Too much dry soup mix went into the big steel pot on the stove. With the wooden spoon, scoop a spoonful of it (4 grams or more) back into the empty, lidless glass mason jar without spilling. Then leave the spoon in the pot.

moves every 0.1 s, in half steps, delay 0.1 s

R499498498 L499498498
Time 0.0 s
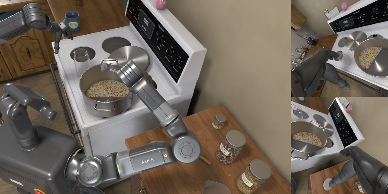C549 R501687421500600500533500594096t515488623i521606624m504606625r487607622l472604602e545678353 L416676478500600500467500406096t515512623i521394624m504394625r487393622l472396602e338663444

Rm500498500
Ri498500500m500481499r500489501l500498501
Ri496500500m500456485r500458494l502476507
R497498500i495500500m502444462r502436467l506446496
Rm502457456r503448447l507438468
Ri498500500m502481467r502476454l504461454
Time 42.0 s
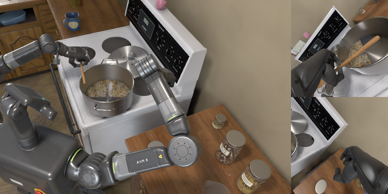C549 R526689428500600500570500571018t517524607i517570608m506544574r490540566l478539560e541667343 L427726497513598517406518470001t518466606i519445608m506455563r490457556l478458550e330705452

hold
hold
hold
hold
hold
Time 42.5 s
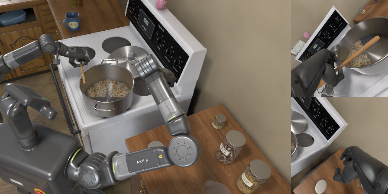C549 R526689428500600500570500571018t517524607i517570608m506544574r490540566l478539560e541667343 L427726497513598517406518470001t518466606i519445608m506455563r490457556l478458550e330705452

hold
hold
hold
hold
hold
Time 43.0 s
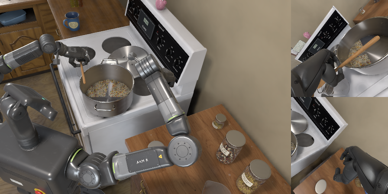C549 R526689428500600500570500571018t517524607i517570608m506544574r490540566l478539560e541667343 L427726497513598517406518470001t518466606i519445608m506455563r490457556l478458550e330705452

hold
hold
hold
hold
hold
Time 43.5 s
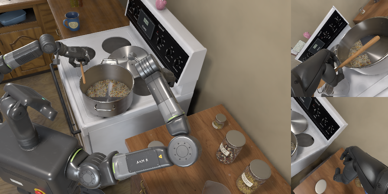C549 R526689428500600500570500571018t517524607i517570608m506544574r490540566l478539560e541667343 L427726497513598517406518470001t518466606i519445608m506455563r490457556l478458550e330705452

hold
hold
hold
hold
hold
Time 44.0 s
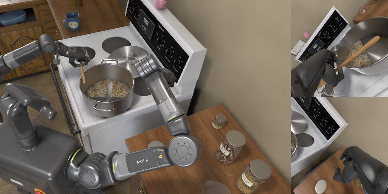C549 R526689428500600500570500571018t517524607i517570608m506544574r490540566l478539560e541667343 L427726497513598517406518470001t518466606i519445608m506455563r490457556l478458550e330705452

hold
hold
hold
hold
hold
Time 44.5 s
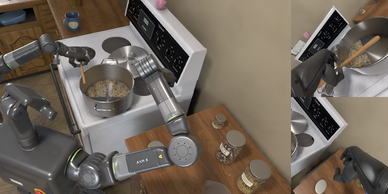C549 R526689428500600500570500571018t517524607i517570608m506544574r490540566l478539560e541667343 L427726497513598517406518470001t518466606i519445608m506455563r490457556l478458550e330705452

hold
hold
hold
hold
hold
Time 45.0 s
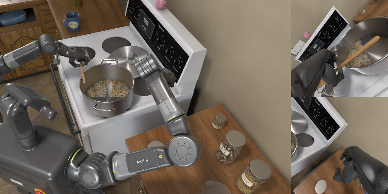C549 R526689428500600500570500571018t517524607i517570608m506544574r490540566l478539560e541667343 L427726497513598517406518470001t518466606i519445608m506455563r490457556l478458550e330705452

L497492502493500498500
L496486505485500493500
L497478510478500486500
L497474512471502484500
L495472514468502484500
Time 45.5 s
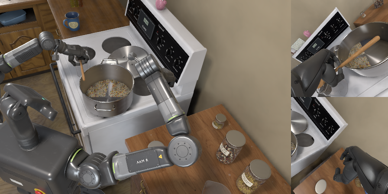C549 R526689428500600500570500571018t517524607i517570608m506544574r490540566l478539560e541667343 L427724498518598507407519469001t518466606i519445608m506455563r490457556l478458550e331706453

L495472514468502484500
L495474514470500482500
L495474516470498482500
L493476520470496482500
L493476525471492481500
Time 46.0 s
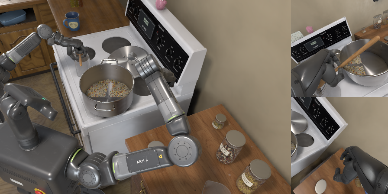C549 R526689428500600500570500571018t517524607i517570608m506544574r490540566l478539560e541667343 L426717502533592479410524463001t518466606i519445608m506455563r490457556l478458550e337707455

L492476526471490481500
L492476526471490481500
L492478526471488481500
L493480528474488482500
L492478526474490482500
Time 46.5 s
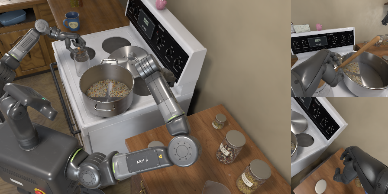C549 R526689428500600500570500571018t517524607i517570608m506544574r490540566l478539560e541667343 L425710508551576460419527449001t518466606i519445608m506455563r490457556l478458550e342709456

L492480523473490483500
L494482519477492485500
L495486514485494489500
L498492507492496493500
hold
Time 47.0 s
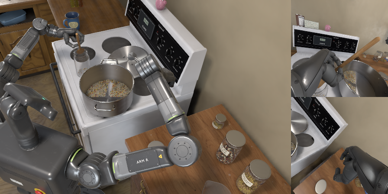C549 R526689428500600500570500571018t517524607i517570608m506544574r490540566l478539560e541667343 L425705514564558449427526437001t518466606i519445608m506455563r490457556l478458550e346709457

hold
L498496497
L499494496501500502500e497492500
L502478486505504504500e497482500
L506460474510508507500e497474500
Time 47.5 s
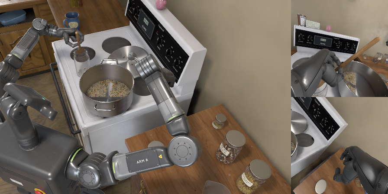C549 R526689428500600500570500571018t517524607i517570608m506544574r490540566l478539560e541667343 L425705514565557449428525436001t518466606i519445608m506455563r490457556l478458550e346709457

L520458453514510512500e492474499
L536464434515512514500
L551482421515514514500
L558498416514514512500
L561506414514514512500
